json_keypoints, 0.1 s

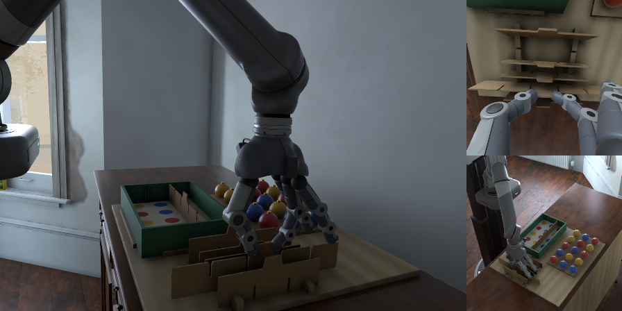R 535 -356 1045, 0 0 -100, 100 2 0, 25, tips 0 -25 176, 30 111 168, 0 24 178, -30 113 166. Base. Camera 261 -821 1277, 40 90 -17, 91 -40 5
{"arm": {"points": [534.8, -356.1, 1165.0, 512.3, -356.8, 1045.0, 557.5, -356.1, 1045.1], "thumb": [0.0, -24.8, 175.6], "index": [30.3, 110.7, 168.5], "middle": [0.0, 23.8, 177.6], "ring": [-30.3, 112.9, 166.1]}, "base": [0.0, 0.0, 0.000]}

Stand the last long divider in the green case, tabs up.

{"arm": {"points": [535.0, -356.2, 1190.9, 519.7, -356.8, 1070.9, 550.3, -356.3, 1070.9], "thumb": [0.0, -16.7, 173.2], "index": [30.3, 109.1, 169.4], "middle": [0.0, 11.2, 174.1], "ring": [-30.3, 104.9, 171.1]}, "base": [0.2, 0.0, 0.000]}
